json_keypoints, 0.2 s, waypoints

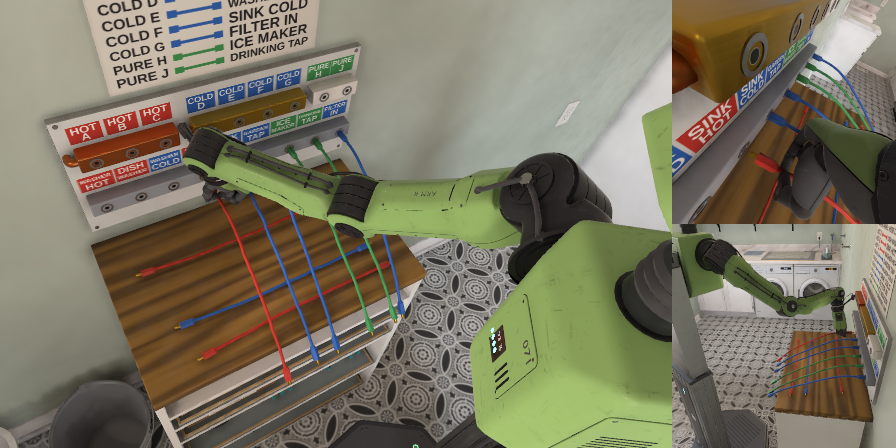R 555 -456 1015, 38 5 -92, -74 -59 -33, 0, tips 17 35 107, 19 51 109, 7 46 62, -10 43 56. Base. Camera 362 231 1904, -6 -60 -80, -99 -7 13
{"arm": {"points": [509.6, -461.7, 1126.3, 562.5, -449.9, 1018.7, 547.8, -461.8, 1012.1], "thumb": [16.6, 35.0, 106.8], "index": [19.2, 51.5, 108.9], "middle": [6.7, 45.5, 61.9], "ring": [-10.0, 43.0, 55.7]}, "base": [0.0, 0.0, 0.000]}

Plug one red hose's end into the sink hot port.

{"arm": {"points": [510.1, -464.3, 1126.1, 563.1, -452.3, 1018.6, 548.2, -464.2, 1011.8], "thumb": [18.5, 48.8, 98.8], "index": [22.0, 37.5, 98.8], "middle": [6.7, 45.5, 62.1], "ring": [-10.0, 43.0, 55.8]}, "base": [0.3, 0.0, 0.000]}
